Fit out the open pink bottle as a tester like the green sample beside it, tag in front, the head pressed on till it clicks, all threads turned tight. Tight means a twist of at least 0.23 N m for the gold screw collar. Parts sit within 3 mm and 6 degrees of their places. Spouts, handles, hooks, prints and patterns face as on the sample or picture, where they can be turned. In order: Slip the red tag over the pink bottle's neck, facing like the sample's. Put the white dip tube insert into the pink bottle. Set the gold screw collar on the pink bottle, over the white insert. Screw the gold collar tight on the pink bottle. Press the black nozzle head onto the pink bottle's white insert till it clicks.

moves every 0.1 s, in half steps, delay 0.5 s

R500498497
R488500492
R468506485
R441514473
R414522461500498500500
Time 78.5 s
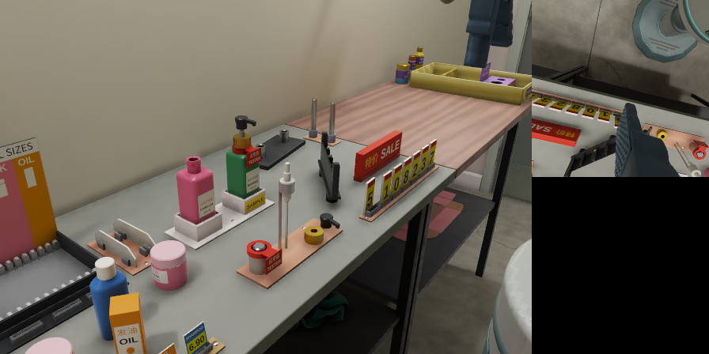C525 R584539441500600499434499425090e594429358

R399526456
R395526454501498502500
R396526453
R396526453500498503500
R394528454
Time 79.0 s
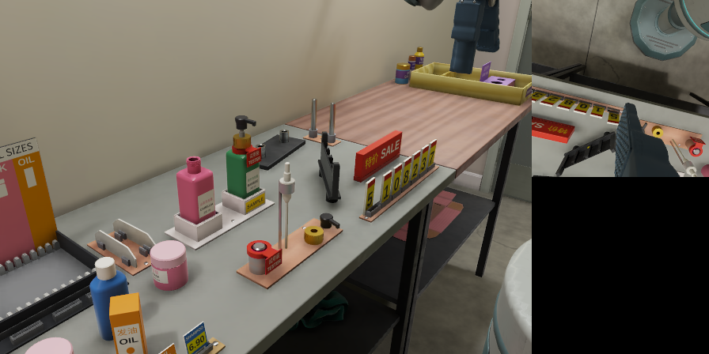C525 R573542437501600499434500425090e591429357

R393528455500498503500
R393528454
R396528454500498503500
R395526455
R395526455500498503500
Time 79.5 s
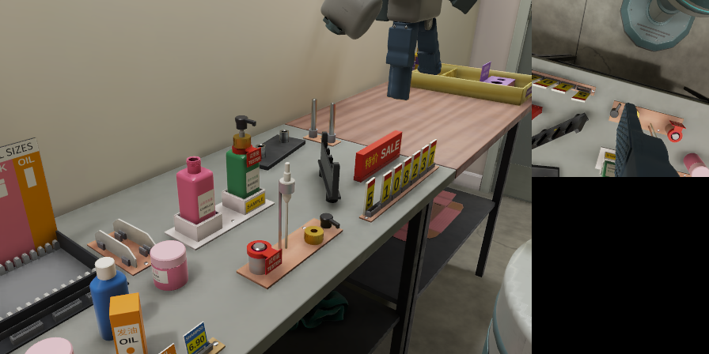C525 R546549426501600500435501424090e584430359

R395528455
R396528456500498503500
R409524461
R430516472
R461508483
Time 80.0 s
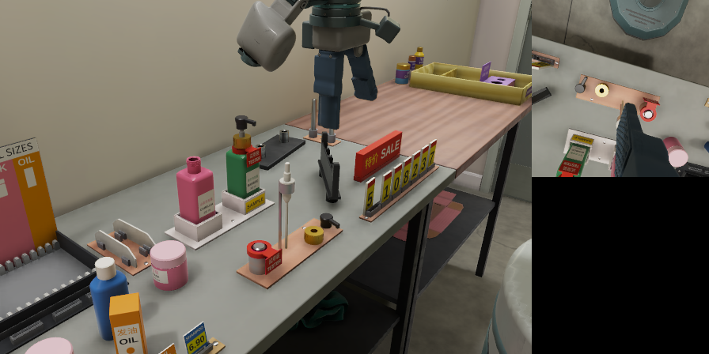C525 R519556415501600500436501423090e572433362

R485502491
hold
R503498500
hold
hold
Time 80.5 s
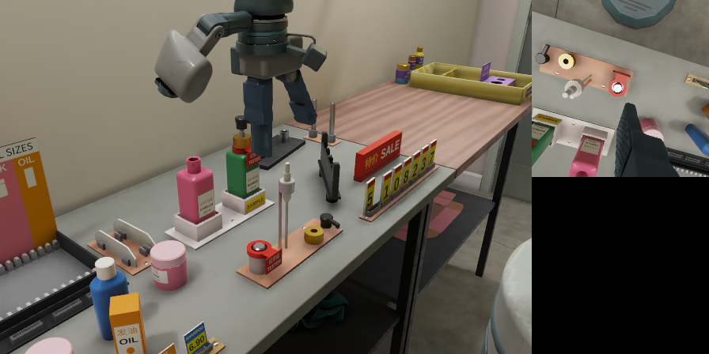C525 R499562406501600501437501423090e560437364

hold
R504496499
hold
hold
hold
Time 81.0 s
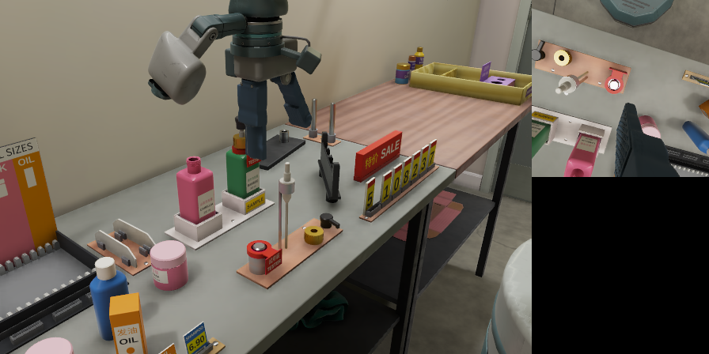C525 R498562406500600500437500422090e559437364

R491510492500500500460
R479526481500500500460
R462550466500500500460
R454568463501500502460
R467586475
R489594496
R514596517498500501500
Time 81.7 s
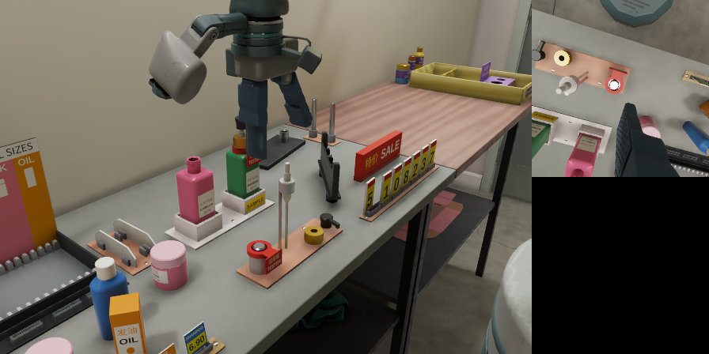C525 R497564405500600500437500422090e557438365

R527588530
R530570530
R522548521
R510522510
R504506502
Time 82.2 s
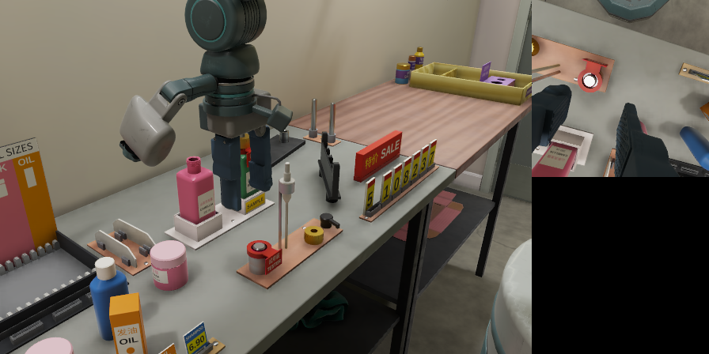C525 R489582400501600501437501422048e545446368

hold
hold
R502508499
R502520499
R502532499
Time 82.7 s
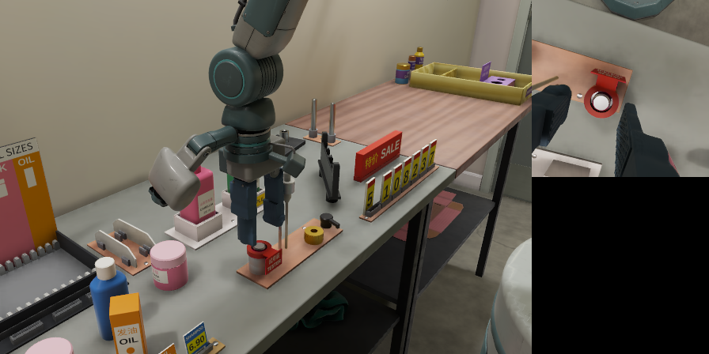C525 R494598406500600500437500422048e538454377

R503532500
R504528502
R505516503
R504508502
hold
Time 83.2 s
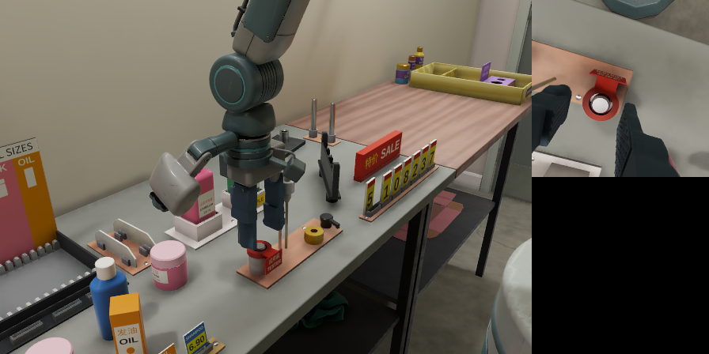C525 R494601405500600500437500422048e536456378

hold
R502496499500502500486
hold
hold
hold
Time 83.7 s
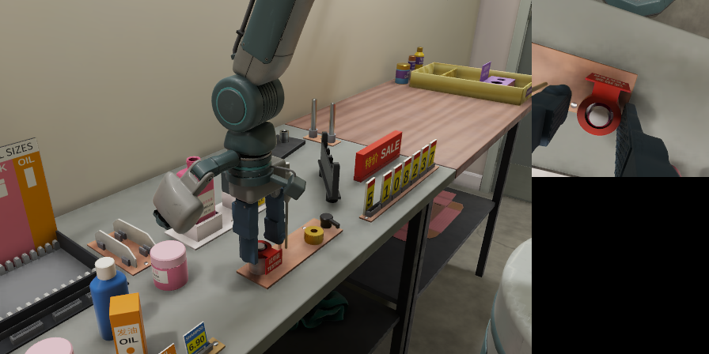C525 R495607406500600500437500422048e534459380

hold
hold
R502484499500500500492
R500468497
R492442491
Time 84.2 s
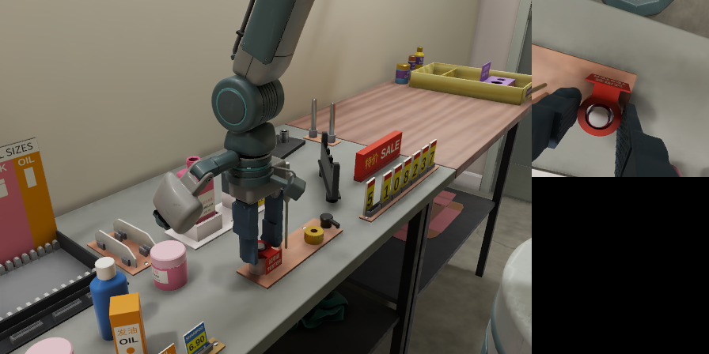C525 R495607406500600500436500423039e534459380

R483426488
R465418505
R453424531
R446436558
R446448573
R445454577
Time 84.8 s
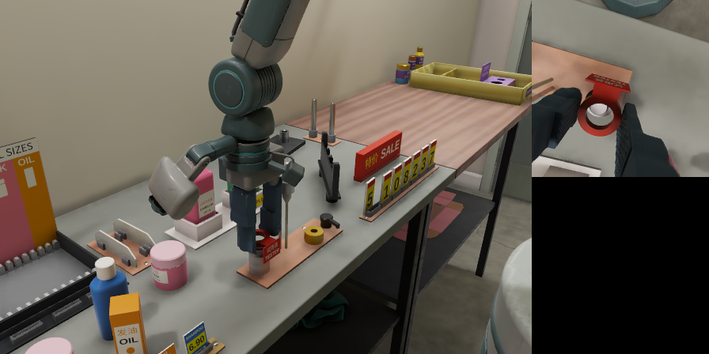C525 R493597405500600500436500423039e538453376

R445454577
R446456576
R448462572
R461484556
R477506535501498502500
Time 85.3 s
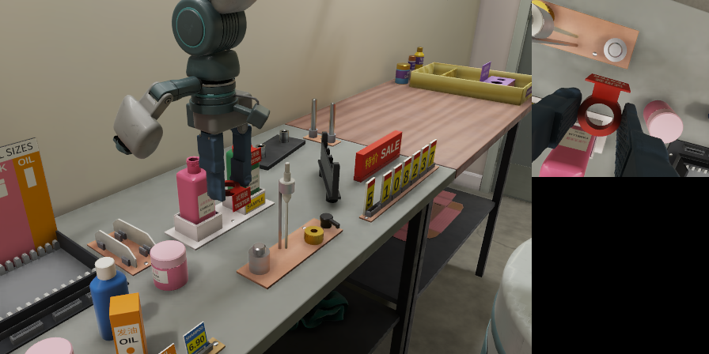C525 R479581419501600499436500423039e539454378

R490512513
hold
hold
hold
hold
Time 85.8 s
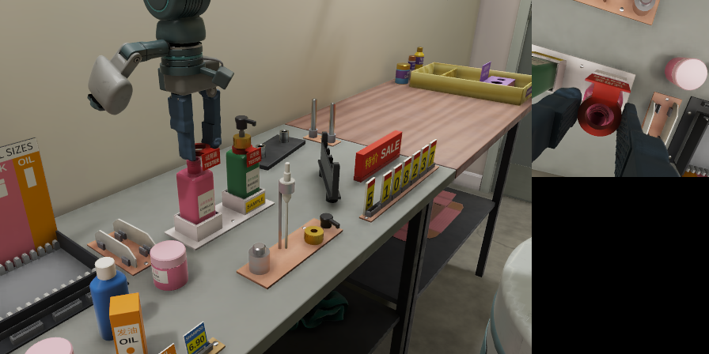C525 R467576435501600499437500423039e534463385

hold
R498504504
R494510508
R492514506
R497514503
R502516499
R503518500
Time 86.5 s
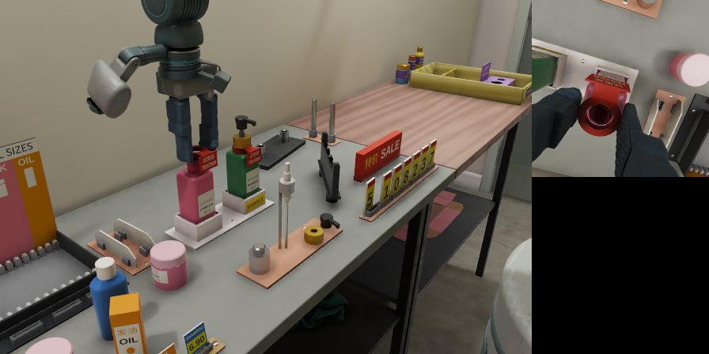C525 R467577435500600500437500422039e533463386

R502520499
R502520499
R502514499
hold
hold
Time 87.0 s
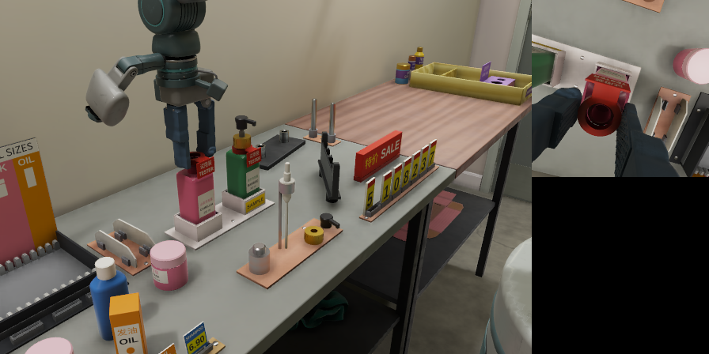C525 R465581436500600500437500422039e531467388

R504500499501500502510
hold
hold
R502500499
hold
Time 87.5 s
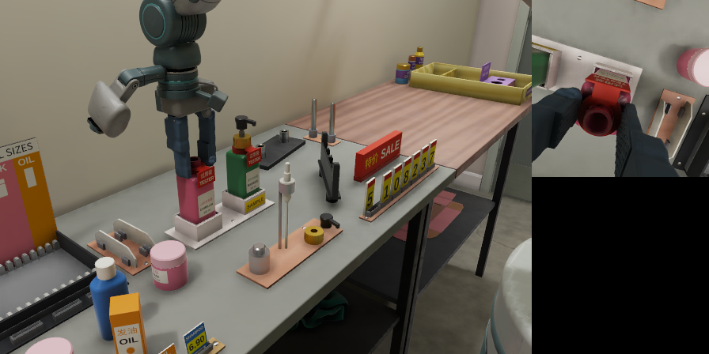C525 R465585437500600500437500422039e530469388

hold
R500490497
R502476493500500500478
R518454488498500501500
R544442482497500503500
R575446474495500504500
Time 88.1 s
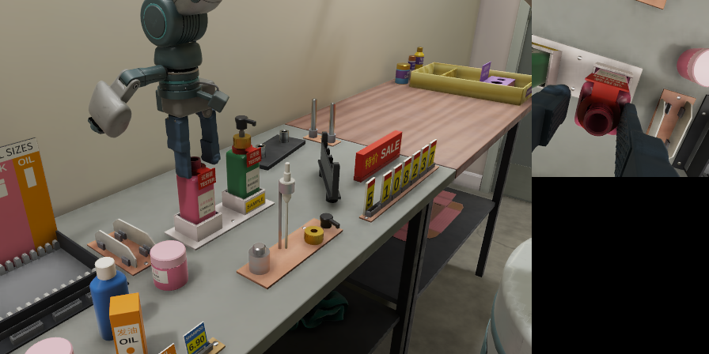C525 R465584436500600500437500423049e530468388

R597462466495500504500
R605474464495500504500
R608478463494500502500
R606480464493500504500
R602482464493500504500
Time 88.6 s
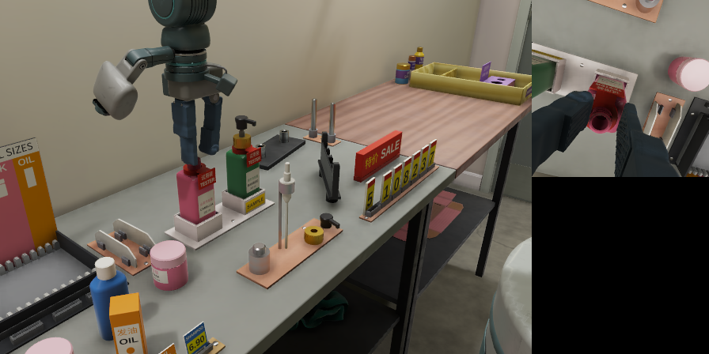C525 R473575433498600499437498422027e538458384

R582484469
R559488479497500500500
R530494489
R512496495
hold
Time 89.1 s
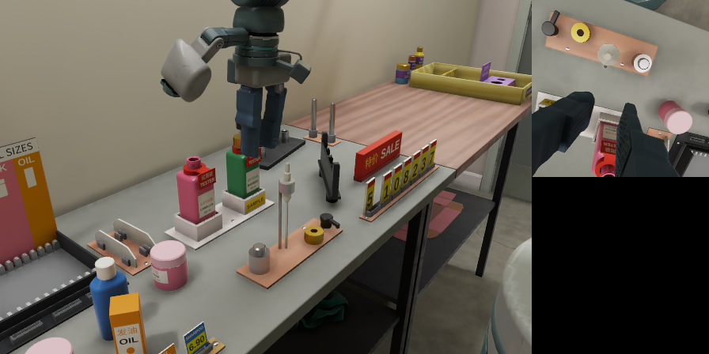C525 R500569424493600494437491423027e556443377

hold
R501498499
R501500499
R501512499
R500526497
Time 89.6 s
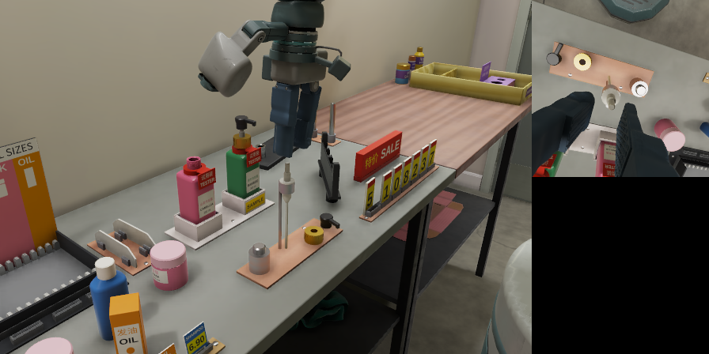C525 R507568421493599492437490423027e561440375

R500540497
R501544499
R503534500
R504522502
R504510502
hold
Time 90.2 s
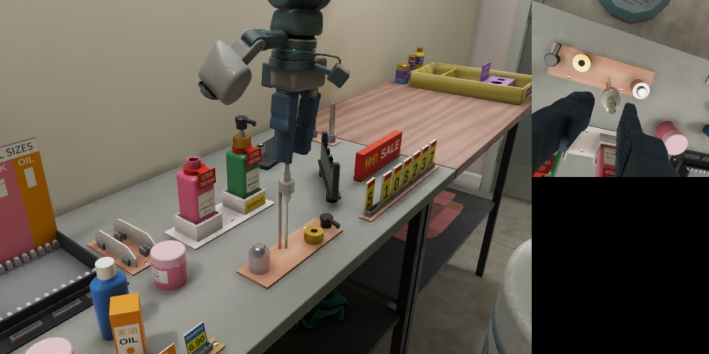C525 R507572421494599492437490423027e560441376

hold
R501498499500500500473
hold
hold
hold
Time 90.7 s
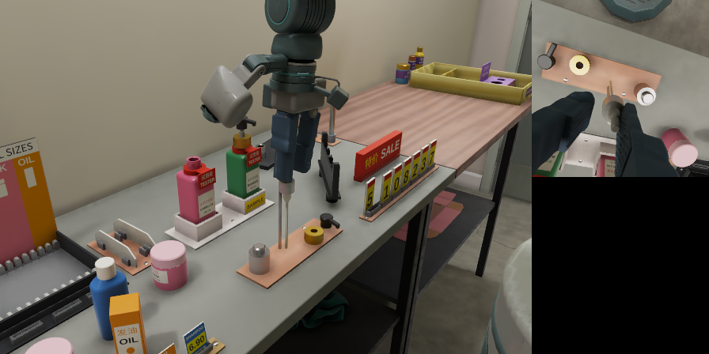C525 R508579421494599492437490423027e557444380

hold
hold
hold
hold
hold
hold
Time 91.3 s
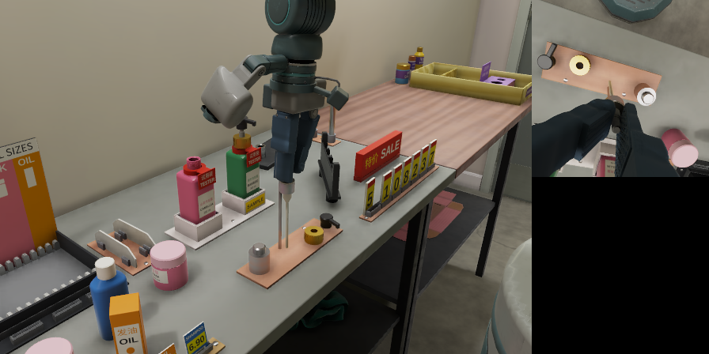C525 R508579421494599492437490423007e557444380

R502496496
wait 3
R501486499
R501470499
R501452499
R500438497
R500418497
R501400499
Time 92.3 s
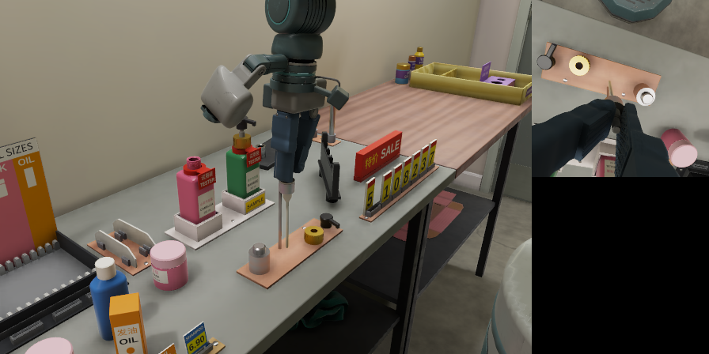C525 R508579421494599492437490423007e557444379

R503390497
R497392500
R477406508
R452424519
R428454531
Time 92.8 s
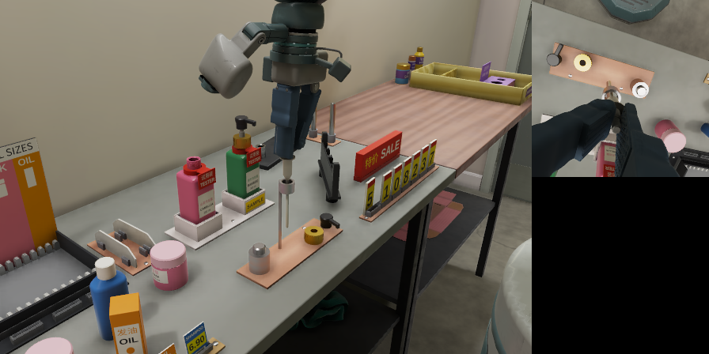C525 R508566421493599492437490423007e562439374

R411482539
R403502543
R401508543
R403508543
R408508539
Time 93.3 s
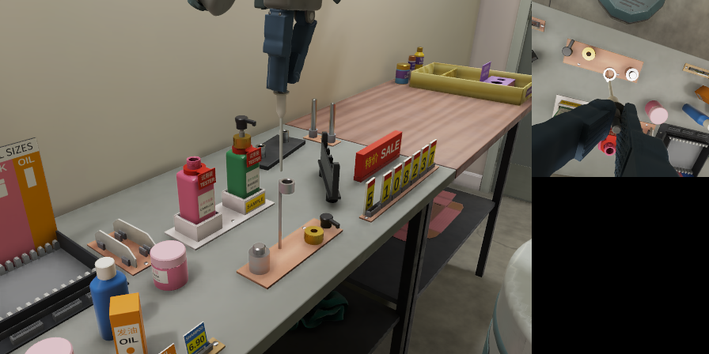C525 R502540424494600492437490423007e565436369

R428506531
R450504522
R477500510500500503500
R493498501
hold
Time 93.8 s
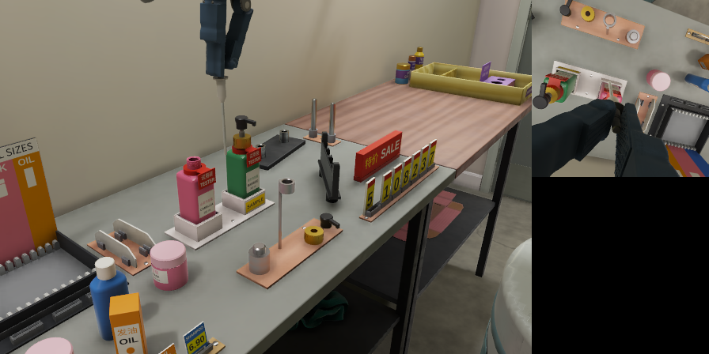C525 R477541435495600492437490423007e547450381

R501498499
hold
hold
hold
R503498500
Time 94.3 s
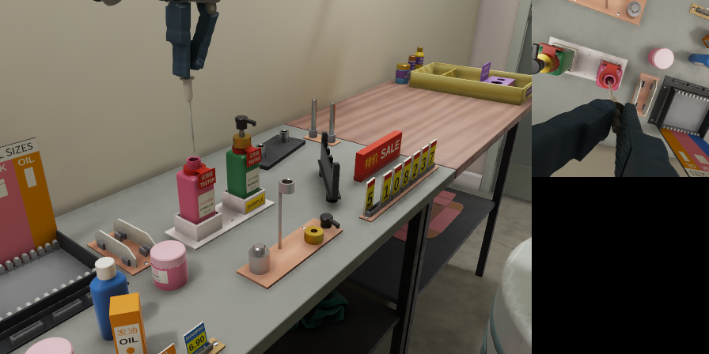C525 R467542439494599492437490423007e543455384

hold
hold
hold
R503512497
R504528496
R503554497
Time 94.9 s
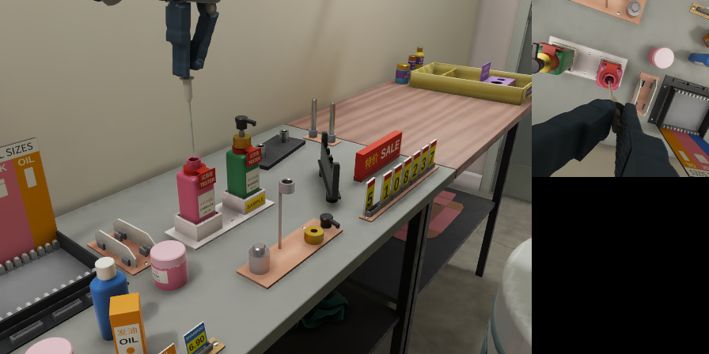C525 R467542439493599492437490423007e542455384

R501572499
R501586499500500503500
R503586500
R504574499
R503562500
R501550499
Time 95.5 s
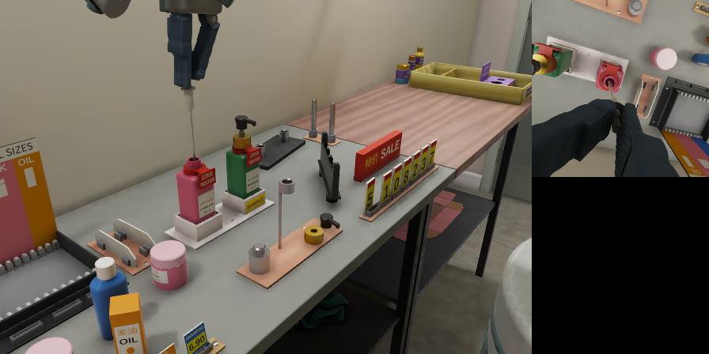C525 R467550439494599492437490423007e541457386

R501544499
R501534499
R503524497
R501510499
hold
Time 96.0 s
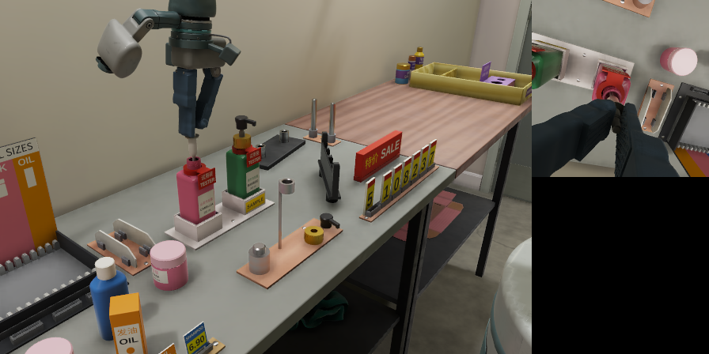C525 R468570439492599492437489423007e537463389

hold
hold
hold
hold
R504496499
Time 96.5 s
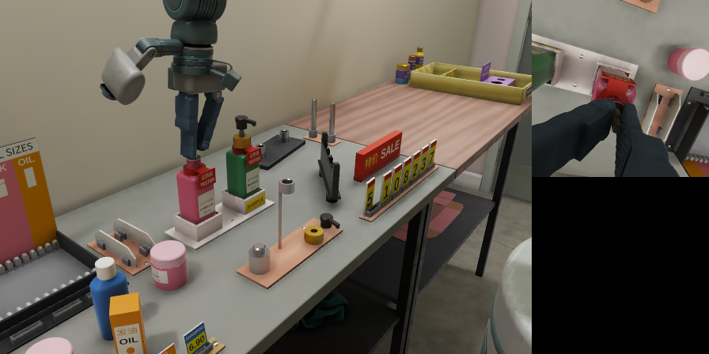C525 R467577439492599492437489423007e536465390

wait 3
R501496499500500500520
hold
hold
R501498499
hold
hold
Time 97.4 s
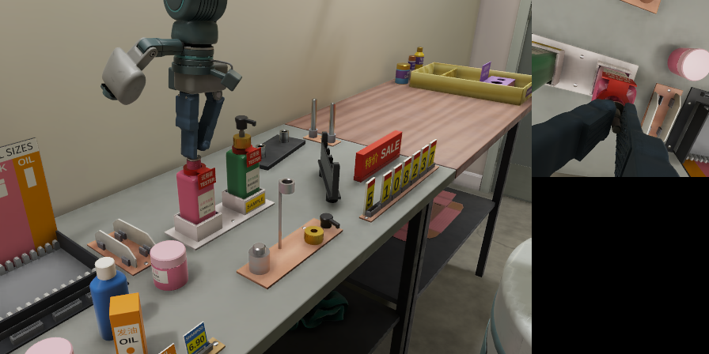C525 R468577439492599492437489423007e536465390

R499488496
R500474494500500500520
R509452492500494500500
R524442491501486499500
R552460488503476500500
R576490485503468500500
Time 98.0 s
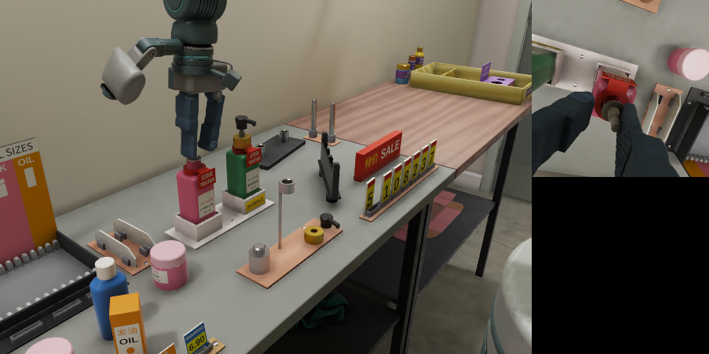C525 R468577439492599492437489423027e536464390

R591512484504462499500
R592518482503462498500
R590518481503462498500
R591518482504462498500
R592518482504462499500
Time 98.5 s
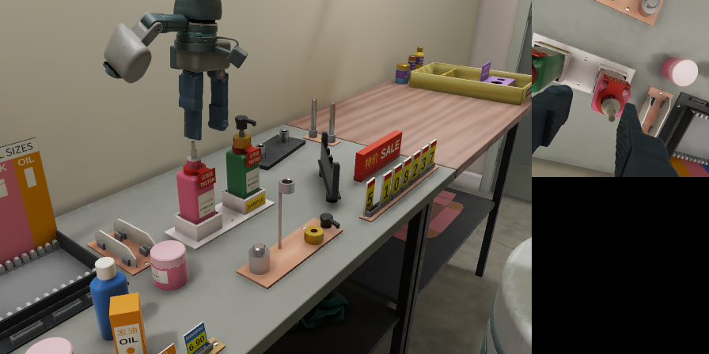C525 R474567437493599492447490416047e543456386

R591518483504464499500
R590518482503464497500
R588520482504462497500
R585528481504462498500
R578540483504462498500
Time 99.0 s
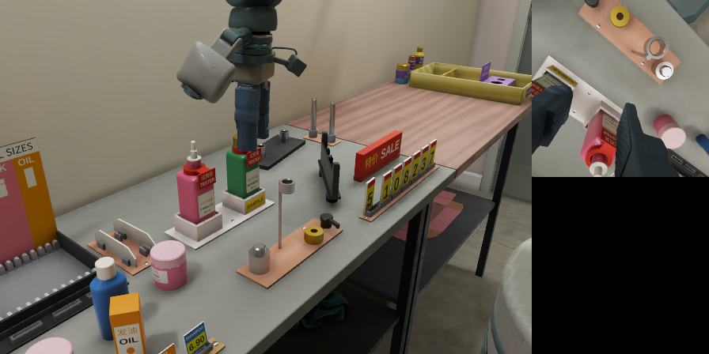C525 R497572433496600494479493403047e553447383

R555560490504462498500
R529576494504462499500
R511588498505464497500
R502586499505464497500
R501572496504470500500
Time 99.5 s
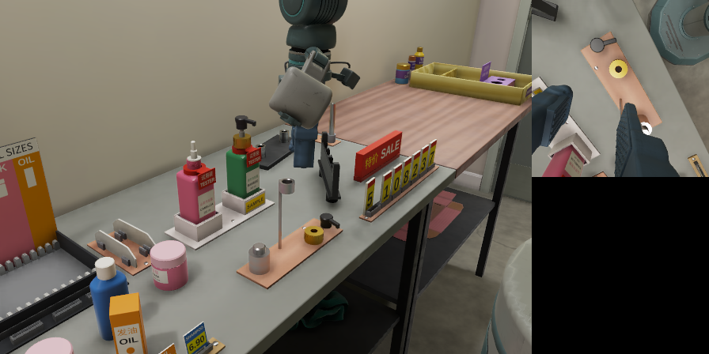C525 R520579428498600496512496401047e562443382

R502554496504478500500
R502528496503488499500
R501508498
hold
hold
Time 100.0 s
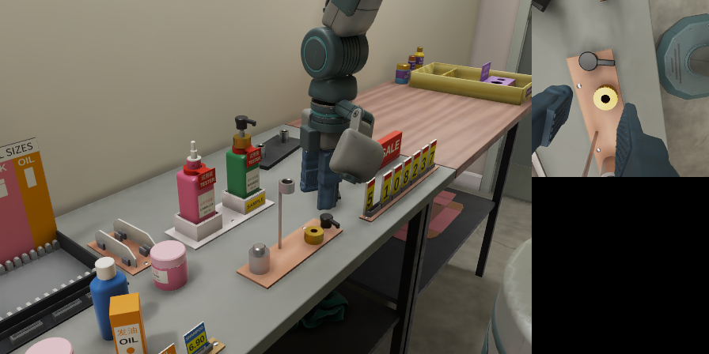C525 R525597428500600499542499409047e555451390

R500508500
R499520502
R499532502
R500534500
R498526499
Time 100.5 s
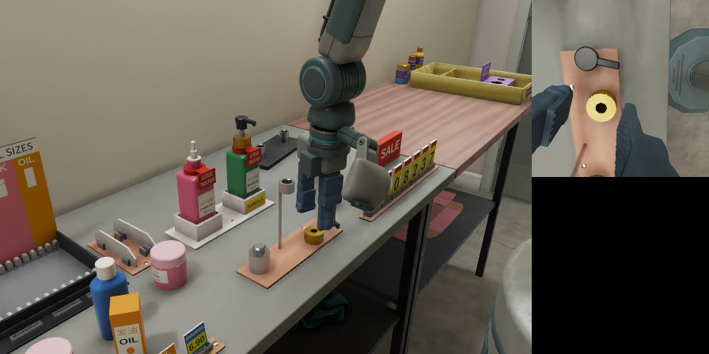C525 R525605427500600500551500414047e552455394

R497516501
R499506502
hold
R501498498
R501498498500500500473
